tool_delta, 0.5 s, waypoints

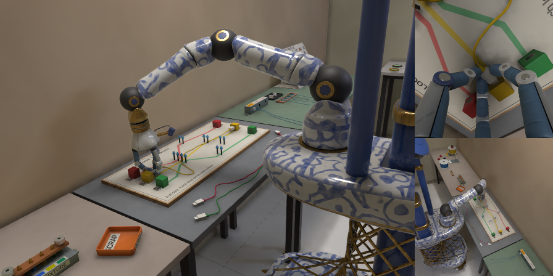R -211 508 1022, 13 99 6, -29 10 -95, 11, tips 0 -12 146, 16 9 147, -10 2 144. Base. Camera 547, -2 37 93, 100 6 0

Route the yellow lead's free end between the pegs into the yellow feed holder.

R495518498500500500489t500514493i480490489m513496493 B500500500
